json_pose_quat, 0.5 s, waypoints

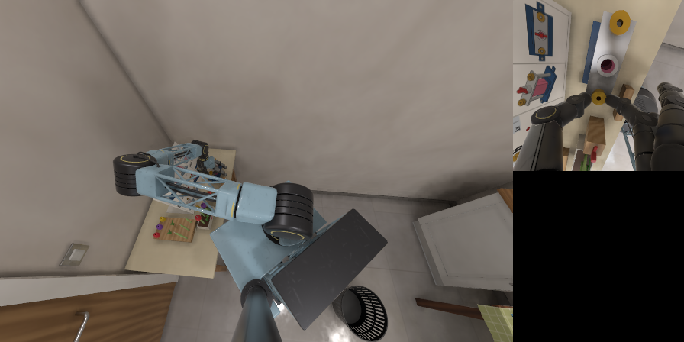R 685 80 113, -1 0 -100, -49 -87 0, 23, tips 0 -24 176, 30 106 171, 0 22 178, -30 106 171. Base. Camera -6 165 1182, 41 -29 -86, -58 -82 0
{"arm": {"position": [0.685, 0.080, 0.113], "rotation": [0.001, -0.968, 0.252, 0.006], "gripper": 0.023, "thumb": [0.000, -0.024, 0.176], "index": [0.030, 0.106, 0.171], "middle": [0.000, 0.022, 0.178], "ring": [-0.030, 0.106, 0.171]}, "base": [0.000, 0.000, 0.000]}

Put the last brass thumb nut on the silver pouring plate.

{"arm": {"position": [0.686, 0.081, 0.113], "rotation": [-0.002, -0.784, 0.621, 0.003], "gripper": 0.006, "thumb": [0.000, -0.017, 0.174], "index": [0.030, 0.096, 0.176], "middle": [0.000, 0.009, 0.174], "ring": [-0.030, 0.096, 0.175]}}
